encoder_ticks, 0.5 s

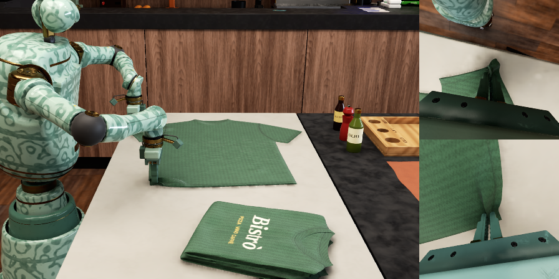R joints 89 47 -95 110 -132 95 37, 463 -202 15, 0 0 -100, -1 -100 0, 6. L joints 79 68 -92 138 96 -98 101, 338 263 15, 1 1 -100, 1 100 1, 5. Torso joints 256. Base. Camera 633 -1683 728, 1 93 -36, 100 -1 0
3056,2577,967,3305,546,3134,2469,6,2948,2824,996,3618,3142,935,3202,5,256,0,0,2048

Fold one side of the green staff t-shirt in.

3055,2572,967,3303,544,3134,2473,1,2945,2826,997,3616,3140,939,3196,2,256,0,0,2048
